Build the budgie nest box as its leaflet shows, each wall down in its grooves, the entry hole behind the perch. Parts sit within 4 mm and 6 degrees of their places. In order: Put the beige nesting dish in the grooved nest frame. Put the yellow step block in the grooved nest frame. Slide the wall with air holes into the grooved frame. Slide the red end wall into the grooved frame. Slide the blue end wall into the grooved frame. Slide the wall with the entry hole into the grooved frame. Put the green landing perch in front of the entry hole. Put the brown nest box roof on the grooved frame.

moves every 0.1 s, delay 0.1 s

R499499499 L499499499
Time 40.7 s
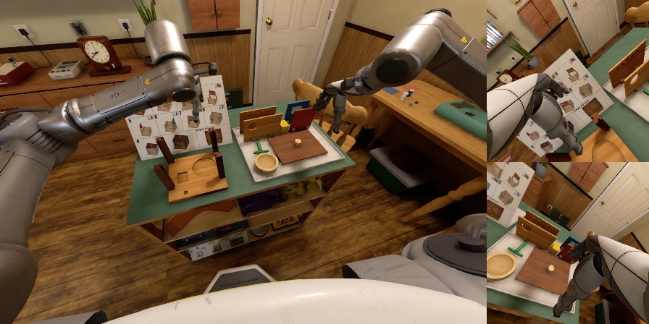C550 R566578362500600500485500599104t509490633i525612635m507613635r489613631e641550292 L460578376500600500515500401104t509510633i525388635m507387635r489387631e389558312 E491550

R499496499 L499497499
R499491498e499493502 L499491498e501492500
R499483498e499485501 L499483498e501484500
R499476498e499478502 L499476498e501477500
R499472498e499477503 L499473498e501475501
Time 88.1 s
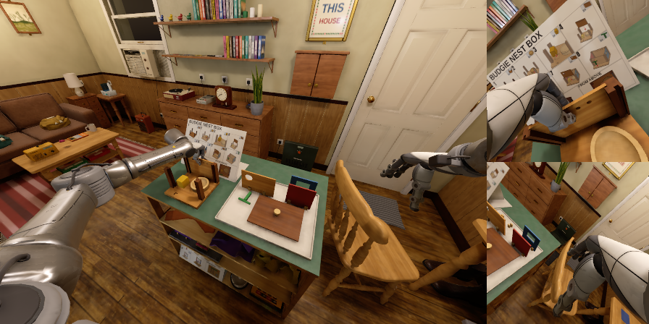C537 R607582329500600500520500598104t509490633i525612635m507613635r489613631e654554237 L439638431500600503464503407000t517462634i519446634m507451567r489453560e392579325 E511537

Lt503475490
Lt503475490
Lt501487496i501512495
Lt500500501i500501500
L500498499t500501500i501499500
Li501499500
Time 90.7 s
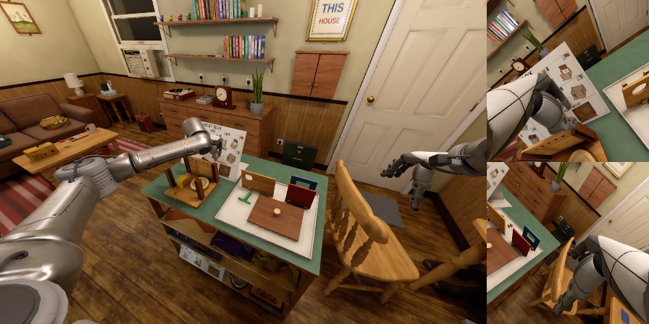C537 R607582329500600500520500598104t509490633i525612635m507613635r489613631e654554237 L469619418501600505464505407010t515468634i517431636m507453580r489457571e396575329 E511537

L556490476
L556491475501501500500
L556493475e535502513
L556497475
L556499475500501499500
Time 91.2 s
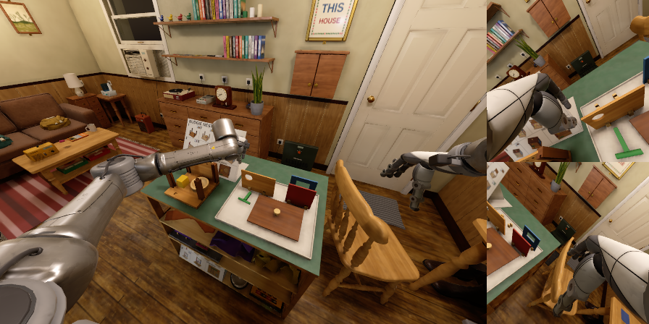C537 R607582329500600500520500598104t509490633i525612635m507613635r489613631e653554237 L500614406502600506463506407010t515468634i517431636m507453580r489457571e411578335 E511537

L556502475
L555504476501501499500
L555506475e546506504
L555507475
L555507475
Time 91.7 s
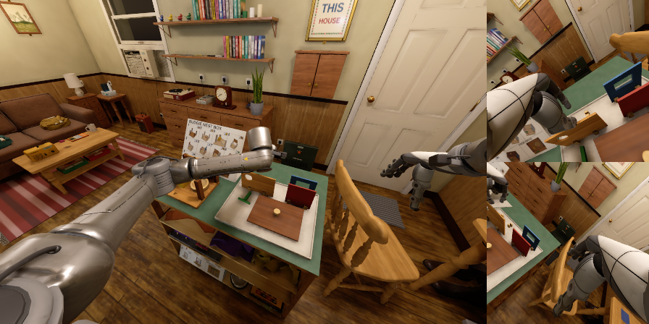C537 R607582329500600500520500598104t509490633i525612635m507613635r489613631e653554237 L531616393503600507462507408010t515468634i517431636m507453580r489457571e435582339 E511537

L555508476501500499500
L553509476e549504494
L549511478502501499500e546503492
L536514484
L518518492
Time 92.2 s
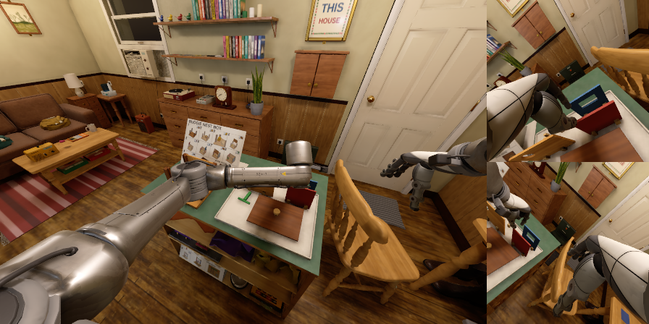C537 R606582329500600500520500598104t509490633i525612635m507613635r489613631e653554237 L560621381503600508462508408010t515468634i517431636m507453580r489457571e461584337 E511537

L504516498
hold
L498501500
hold
hold
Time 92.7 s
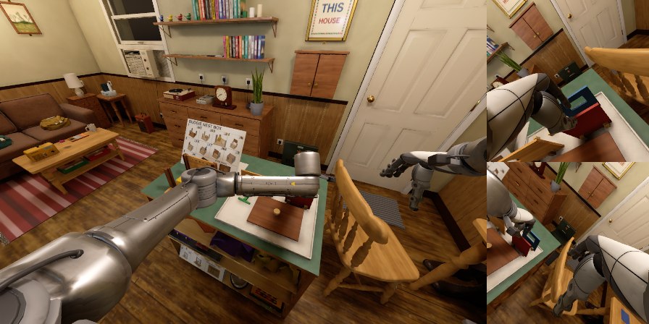C537 R606582329500600500520500598104t509490633i525612635m507613635r489613631e653554237 L565627379504600508461509408010t515468634i517431636m507453580r489457571e465587334 E511537

L499505499
L499511500
L499515500
L499516500501500500500
L499516500
